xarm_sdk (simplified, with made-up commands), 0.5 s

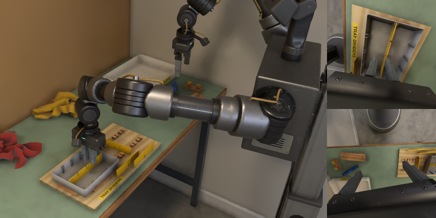R 436 -129 308, 0 0 -100, 0 100 0, 110. L 627 285 92, 0 0 -100, 98 -18 0, 21. Camera 79 1191 990, 26 -80 -54, -94 -34 6
right.set_servo_cartesian([436.1, -129.4, 308.2, 180.0, 0.0, -180.0])
right.set_gripper_position(850)
left.set_servo_cartesian([626.8, 285.1, 92.2, 179.9, -0.1, 79.6])
left.set_gripper_position(161)

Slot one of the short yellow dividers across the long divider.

right.set_servo_cartesian([436.1, -129.5, 308.3, 180.0, 0.0, -180.0])
left.set_servo_cartesian([541.1, 217.4, 85.2, 180.0, 0.0, 79.6])
